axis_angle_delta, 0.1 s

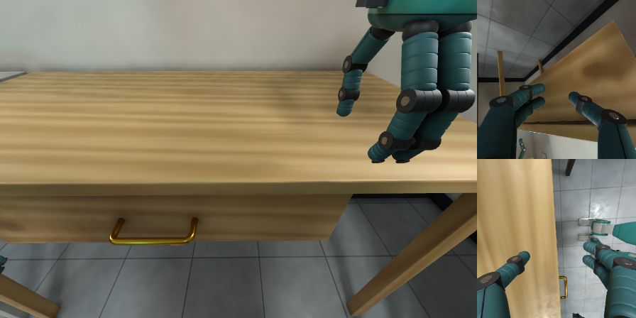R 383 -142 871, -1 0 -100, -100 0 1, 82, tips 0 -50 145, 12 49 147, -12 49 147. L 321 364 696, 68 -51 -53, 71 64 29, 36, tips 0 27 145, 12 -25 147, -12 -26 147. Base. Head 0 38. Camera 188 0 971, 79 0 -61, 0 -100 0

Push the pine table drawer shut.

right position: 0.0 0.0 0.0; gripper: 8.3; thumb: 0.0 0.0 0.0; index: 0.0 0.1 0.0; middle: 0.0 0.0 0.1
left position: -3.0 0.5 1.1; rotation: -0.54 -0.56 -0.63 0.2; gripper: 3.7; thumb: 0.0 0.0 0.0; index: 0.0 -0.1 0.0; middle: 0.0 -0.1 0.0
base: 0.0 0.0 0.0
